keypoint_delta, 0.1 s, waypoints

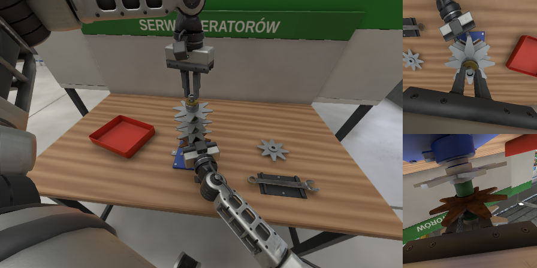R -28 376 397, -28 0 96, -96 0 -28, 26. L -28 211 397, 0 100 0, -93 0 36, 18. Base. Head 27 43. Camera 493, 0 68 73, 100 0 0

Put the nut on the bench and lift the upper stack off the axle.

R501499500489501498508502503 L500500500507501470493501531 B500500500 E498498
